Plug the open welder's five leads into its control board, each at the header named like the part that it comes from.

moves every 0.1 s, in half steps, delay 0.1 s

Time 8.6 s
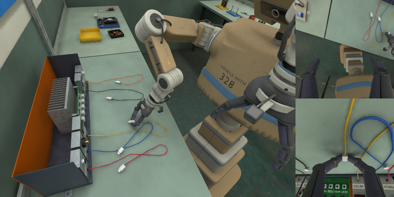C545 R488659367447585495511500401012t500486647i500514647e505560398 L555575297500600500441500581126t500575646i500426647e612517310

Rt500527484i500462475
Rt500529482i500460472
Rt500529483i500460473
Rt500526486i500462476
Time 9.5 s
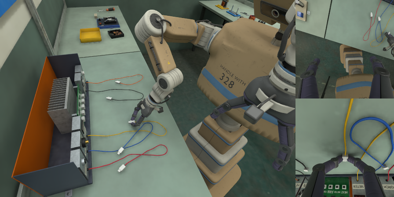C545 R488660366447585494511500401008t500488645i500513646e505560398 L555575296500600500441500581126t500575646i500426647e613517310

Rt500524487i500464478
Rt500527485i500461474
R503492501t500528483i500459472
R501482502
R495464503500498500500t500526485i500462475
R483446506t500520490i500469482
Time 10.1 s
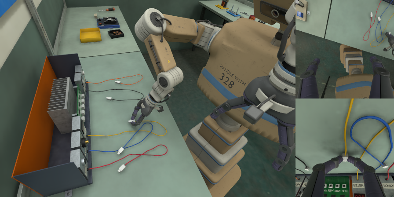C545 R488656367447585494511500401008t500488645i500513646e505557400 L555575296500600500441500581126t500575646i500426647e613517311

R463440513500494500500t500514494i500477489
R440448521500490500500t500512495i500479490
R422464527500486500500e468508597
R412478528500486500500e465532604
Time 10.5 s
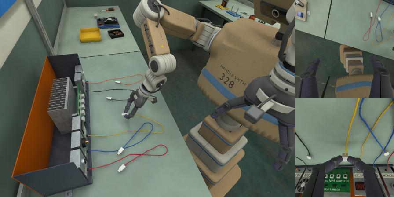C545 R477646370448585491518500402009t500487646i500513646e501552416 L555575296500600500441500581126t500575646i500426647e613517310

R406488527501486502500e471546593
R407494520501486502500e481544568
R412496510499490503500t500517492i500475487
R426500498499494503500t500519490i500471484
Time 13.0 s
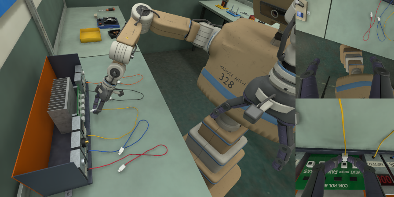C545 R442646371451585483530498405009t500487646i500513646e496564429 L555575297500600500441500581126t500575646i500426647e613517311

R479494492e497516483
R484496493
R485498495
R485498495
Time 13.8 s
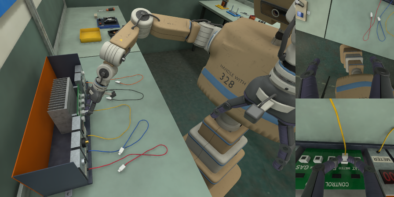C545 R435646369451586483530498405009t500487645i500513646e496567425 L555575297500600500441500581126t500575646i500426647e612517310

Rt500525486i500465479
Rt500528484i500462475
Rt500529484i500461474
hold
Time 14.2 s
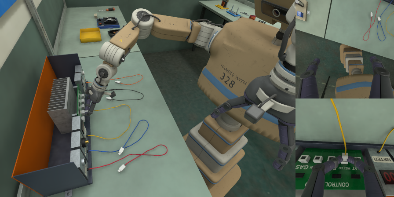C545 R435646369451586483530498405008t500488645i500512645e496567424 L555575297500600500441500581126t500575646i500426647e612517310

R499496498
R510496501
R511496503
hold
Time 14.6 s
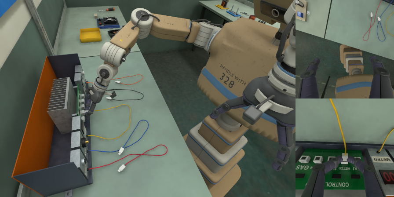C545 R435646369450585483530498405008t500488645i500512645e496567426 L554576296500600500441500581126t500575646i500426647e612517310

Rt500526485i500464477
Rt500529483i500460473
hold
hold
R499496498
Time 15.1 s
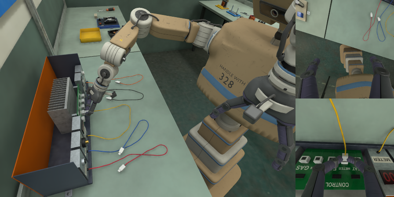C545 R436646369450585482530498405008t500488645i500512646e496567427 L554575296500600500441500581126t500575646i500426647e613517310

R491498496
R491498496t500526485i500463477
R493498497t500520490i500471485
R499498498t500507497i500489496
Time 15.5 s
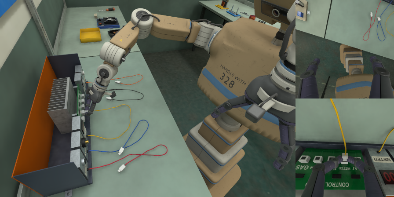C545 R435646369451585483530498405008t500488645i500513646e496567425 L555575297500600500441500581126t500575646i500426647e612517310

R504498500t500499500i500501500
R506500501t500497500i500503500
Ri500502500
hold
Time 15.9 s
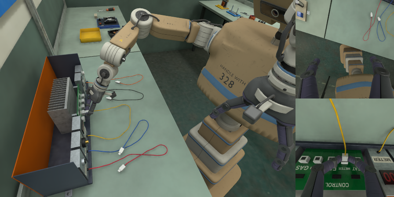C545 R435647369450585482530498405014t500485645i500515646e496567426 L554575296500600500441500581126t500575646i500426647e612517310

hold
hold
hold
R503494501
hold
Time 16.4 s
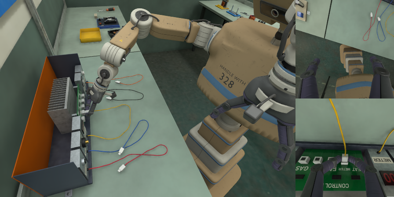C545 R435647369450585482530498405015t500484645i500516646e496567426 L555575297500600500441500581126t500575646i500426647e613517310

hold
hold
R507482503
R510468508500504500500
R522456524500512500500
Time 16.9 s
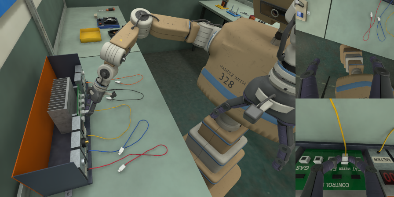C545 R436645370450585482530498405015t500484645i500516646e496565427 L554575297500600500441500581126t500575646i500426647e613517310

R538458542501522502500t500496500i500504500
R551472560503530501500t500495500
R556490571503536501500t500495501i500504501e504486526
R559504577502538499500e503492524
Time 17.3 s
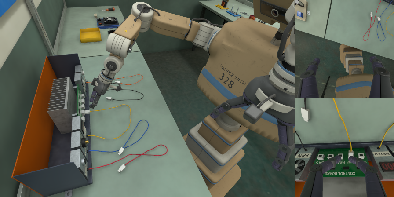C545 R443638380448585491514498401022t500480645i500519646e497561434 L555575297500600500441500581126t500575646i500426647e613517310

R559506577502538499500e503492517
R556512576504538500500i500501500e504486507
R553522575504538500500e504484500
R538540561502530499500e501494494
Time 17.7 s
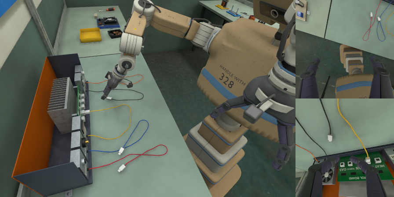C545 R454641395447585506487499401025t500478646i500520647e498559438 L555575297500600500441500581126t500575646i500426647e613517311

R520554544502520499500
R507548524502510499500
R502532511
R501512502500502500500
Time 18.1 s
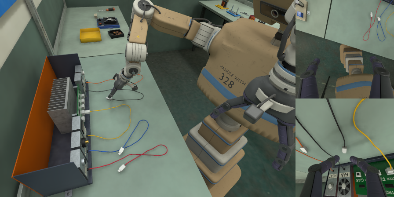C545 R458651404449585513475500403026t500478646i500521647e497562437 L554575297500600500441500581126t500575646i500426647e612517311

hold
hold
hold
hold
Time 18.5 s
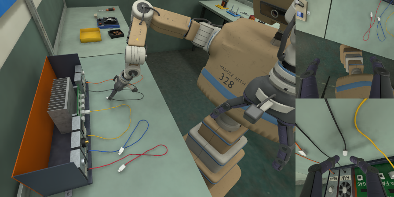C545 R457652404449585514474500403026t500478646i500521647e497562437 L555575297500600500441500581126t500575646i500426647e613517310

hold
R502496499
hold
hold
R502496499
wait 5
R498502501
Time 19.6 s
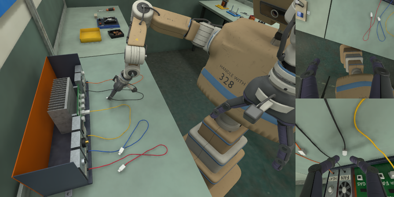C545 R457652404449585514474500403026t500478646i500521647e497562437 L555575297500600500441500581126t500575646i500426647e613517311

R495510503
R491518505500498500500
R489522505
R492520502
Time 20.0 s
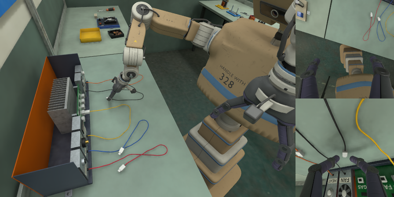C545 R455656404449585513475500403026t500478646i500521647e496565437 L555575297500600500441500581126t500575646i500426647e613517311

R497518502t500505500i500495500
R500512500
R501506502t500505500i500495500
R503500501t500505500i500495500
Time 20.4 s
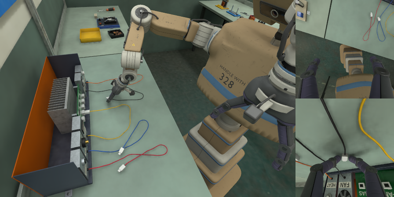C545 R454659404449585513475500403017t500483646i500517647e496567437 L555575297500600500441500581126t500575646i500426647e613517310

R503500501t500505500i500495500
Rt500505500i500495500
Rt500506498i500491497
Rt500517491i500475487
Rt500527484i500462475
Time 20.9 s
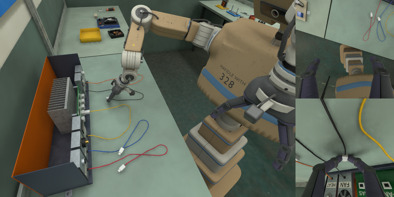C545 R454659405449585513475500403011t500487646i500514647e496567437 L555575297500600500441500581126t500575646i500426647e612517311

Rt500528483i500459472
hold
R504496500
R504486500t500527484
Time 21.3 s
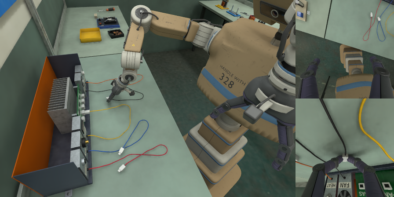C545 R454660404449585513475500403008t500488645i500513646e496567437 L555575297500600500441500581126t500575646i500426647e612517311

R503472501
R503448498t500522488i500465479
R504430495501496502500t500516492i500473486
R504426483501486502500t500513494i500477489
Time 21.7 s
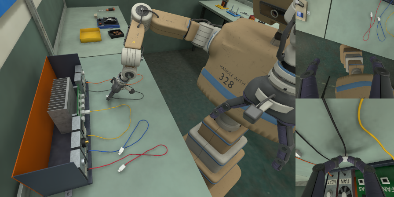C545 R454653404449585513475500403008t500488645i500513646e497563439 L555575297500600500441500581126t500575646i500426647e613517311

R505432471500476500500i500479490
R506452464500470500500t500513495
R505474459500468500500
R503492458500466500500
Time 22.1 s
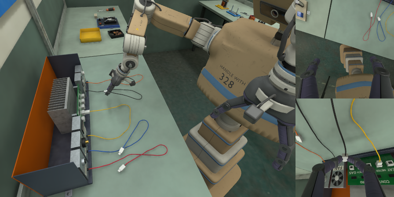C545 R455641398447585504493500400009t500487646i500513646e498558442 L555575297500600500441500581126t500575646i500426647e613517311

R501500460500466500500t500514494i500480491
R493504455500466500500
R483510454500468500500
R468516456500474500500e491530489
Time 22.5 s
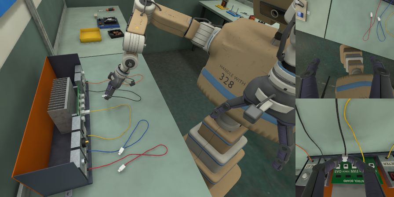C545 R453642389448585491517500401009t500487646i500513646e498560442 L555575297500600500441500581126t500575646i500426647e613517311

R457518465498480501500t500517492i500475488
R465514477t500520490i500472484
R477508489498496501500t500522488i500468481
Rt500521489i500469482
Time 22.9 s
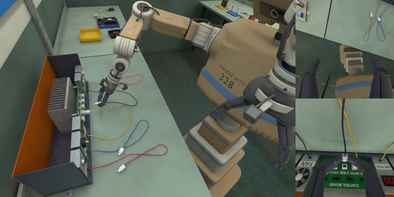C545 R446646382449585485528500404009t500487645i500513646e496565440 L554575297500600500441500581126t500575646i500426647e613517311

R499498498t500515493i500477489
Rt500513495i500480491
hold
R503496501t500513494
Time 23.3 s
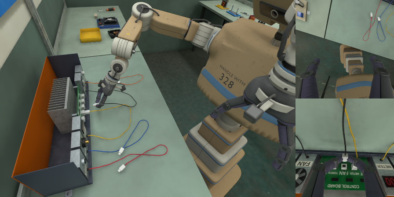C545 R445646382449585485529500404009t500487646i500513646e496565440 L555575297500600500441500581126t500575646i500426647e613517311

hold
hold
hold
R489494497
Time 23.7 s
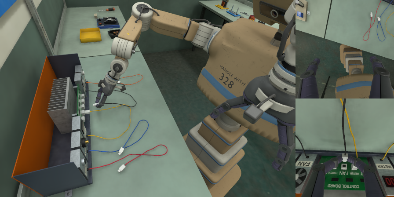C545 R445646382449585485529500404009t500487646i500513646e496565440 L555575297500600500441500581126t500575646i500426647e613517311

R475492494499500498500
R469494491
R470496490
R476496491
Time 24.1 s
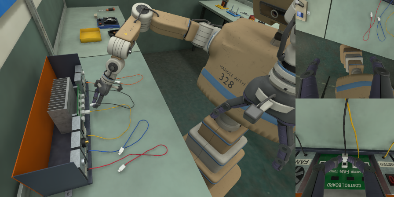C545 R439646381450585484528499404009t500487646i500513646e496566437 L555575297500600500441500581126t500575646i500426647e613517311

R480494494
R482496494
R484496493
R485496495
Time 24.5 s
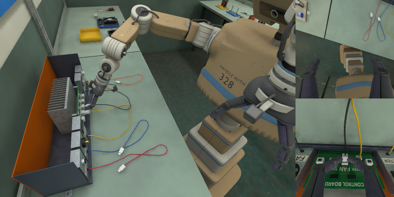C545 R435646379450585484529499404009t500487646i500513646e496566434 L555575297500600500441500581126t500575646i500426647e613517311

R482496494t500516493i500475488
R481498493t500519491i500471485
R482496494t500522489i500468482
R482496494499500503500t500525486i500464478
